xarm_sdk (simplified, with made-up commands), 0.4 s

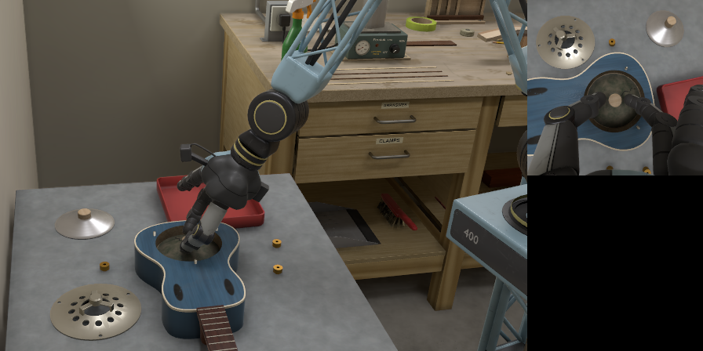R 594 -298 78, 43 -24 -87, -42 -91 5, 29, tips 0 -28 176, 30 122 159, 0 25 178, -30 125 157. Camera 1017 730 780, -42 -78 -46, -89 45 7
arm.set_servo_cartesian([594.3, -298.4, 78.2, 176.8, -29.4, -23.0])
arm.set_gripper_position(164)
arm.move_thumb(0.0, -27.5, 175.8)
arm.move_index(30.3, 122.0, 159.4)
arm.move_middle(0.0, 25.2, 177.9)
arm.move_ring(-30.3, 124.9, 156.8)

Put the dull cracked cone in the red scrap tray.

arm.set_servo_cartesian([594.5, -298.3, 69.7, 176.8, -29.4, -23.0])
arm.set_gripper_position(163)
arm.move_thumb(0.0, -27.4, 175.9)
arm.move_index(30.3, 125.6, 155.8)
arm.move_middle(0.0, 25.3, 177.9)
arm.move_ring(-30.3, 124.6, 157.0)
